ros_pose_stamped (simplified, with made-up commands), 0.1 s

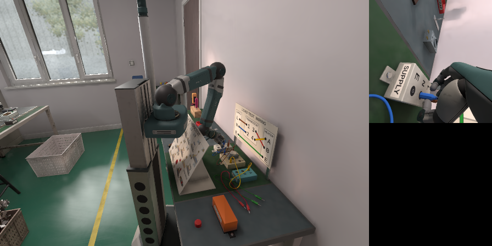R 395 234 847, 66 -11 -74, 20 98 3, 12, tips 18 27 107, 18 66 108, 7 43 74. Base. Camera 234 -839 1491, -10 91 -40, 100 9 -4
pose: {position: {x: 0.3948, y: 0.2344, z: 0.8472}, orientation: {x: 0.099, y: 0.929, z: -0.023, w: 0.357}}
gripper: {position: 0.0123}
thumb: {thumb_x: 0.0177, thumb_y: 0.0274, thumb_z: 0.1065}
index: {index_x: 0.0176, index_y: 0.0664, index_z: 0.1079}
middle: {middle_x: 0.0066, middle_y: 0.0430, middle_z: 0.0742}
base: {forward: 0.0000, left: 0.0000, turn_left: 0.000}

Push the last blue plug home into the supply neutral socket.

pose: {position: {x: 0.3950, y: 0.2355, z: 0.8481}, orientation: {x: 0.099, y: 0.929, z: -0.024, w: 0.357}}
thumb: {thumb_x: 0.0177, thumb_y: 0.0275, thumb_z: 0.1065}
index: {index_x: 0.0176, index_y: 0.0661, index_z: 0.1080}
middle: {middle_x: 0.0056, middle_y: 0.0440, middle_z: 0.0772}
base: {forward: 0.0001, left: 0.0000, turn_left: 0.000}
